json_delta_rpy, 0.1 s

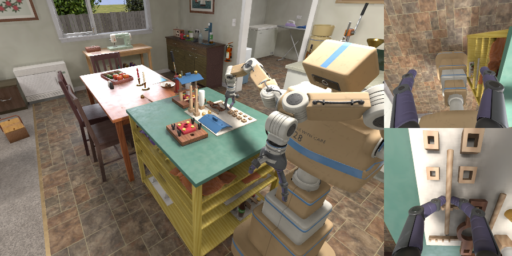R -122 -752 28, 0 0 -100, 100 0 0, 6, tips 0 -11 146, 0 11 146. L 408 42 216, 0 0 -100, 0 -100 0, 126, tips 0 75 146, 0 -74 147. Base. Camera 892 342 768, -44 -72 -53, -85 53 -2

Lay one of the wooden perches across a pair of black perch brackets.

{"right": {"position": {"x": 0.0, "y": 0.0, "z": 6.0}, "grip": 0.00}}
